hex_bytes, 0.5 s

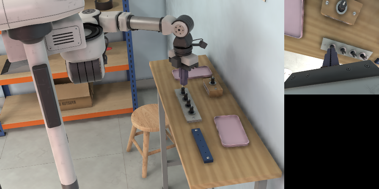R 108 716 1238, 0 100 0, 61 0 -79, 1. Base. Camera 1579, -4 52 85, 100 7 0

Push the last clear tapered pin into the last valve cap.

8097FC85C800800800F60800800800
